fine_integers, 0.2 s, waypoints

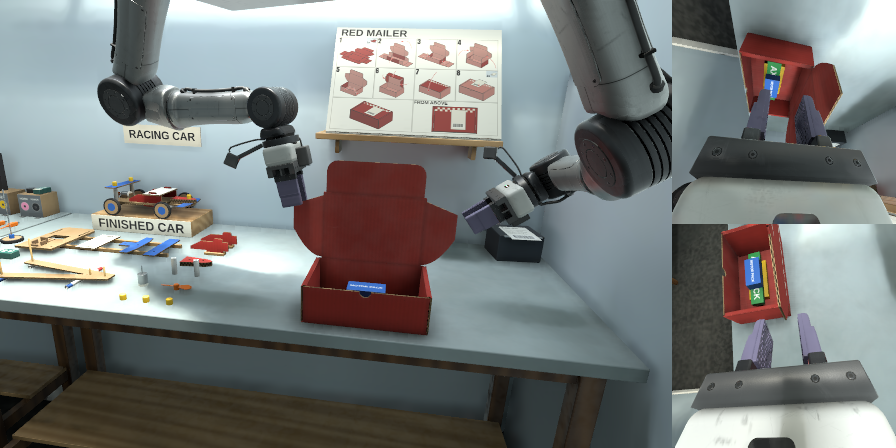R 386 -196 181, -32 75 -59, 92 38 -2, 33. L 193 105 218, 8 -23 -97, 92 39 -1, 33. Base. Camera -441 -357 395, 83 48 -28, 51 -86 4
38591,-19641,18146,-12719,-18804,-6294,3336,19281,10526,21774,16279,24478,-2156,3299,0,0,0

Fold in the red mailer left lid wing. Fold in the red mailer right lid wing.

38613,-19567,18075,-12745,-18816,-6272,3335,22225,12679,22963,16322,24567,-2153,3299,0,2,0
